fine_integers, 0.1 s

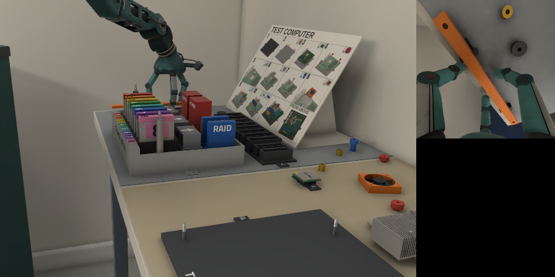R 570 -75 24, -1 0 -100, -95 32 1, 70, tips 0 -52 153, 22 13 153, -45 26 152. Base. Camera -569 -655 331, 88 35 -32, 37 -93 3
56958,-7486,2405,18303,-25417,-50,6997,0,-5240,15270,2191,1265,15267,-4516,2608,15232,0,0,0

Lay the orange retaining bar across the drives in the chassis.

56978,-7483,2400,18287,-25431,-31,4748,0,-3640,15270,1591,965,15367,-3517,2008,15232,5,0,-1
